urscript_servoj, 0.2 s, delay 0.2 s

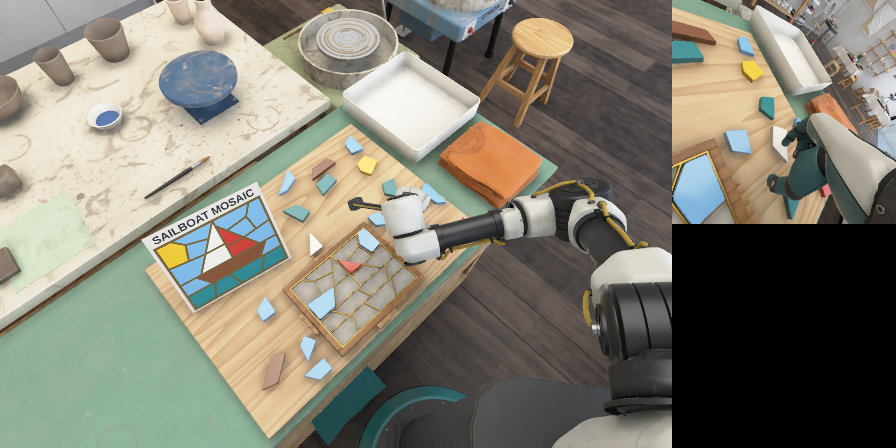R joints -25 55 111 17 -100 115, 245 -544 64, -10 -1 -100, -15 -99 2, 30, tips 15 16 124, 15 78 126, 6 43 74, -10 40 66, -21 39 60. Torso joints 460. Base. Camera 330 -31 924, 8 -48 -87, -99 -13 -1
servoj([-0.4319, 0.9595, 1.9420, 0.3015, -1.7519, 2.0038])
rq_move(176)
set_thumb([0.015, 0.016, 0.124])
set_index([0.015, 0.078, 0.126])
set_middle([0.006, 0.043, 0.074])
set_ring([-0.010, 0.040, 0.066])
set_little([-0.021, 0.039, 0.060])
set_torso([0.460])
set_base([0.000, 0.000, 0.0000])

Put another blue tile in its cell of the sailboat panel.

servoj([-0.4179, 1.1683, 1.6269, 0.7424, -1.7723, 2.1559])
rq_move(175)
set_index([0.015, 0.077, 0.126])
set_middle([0.006, 0.044, 0.073])
set_base([0.000, 0.000, 0.0003])
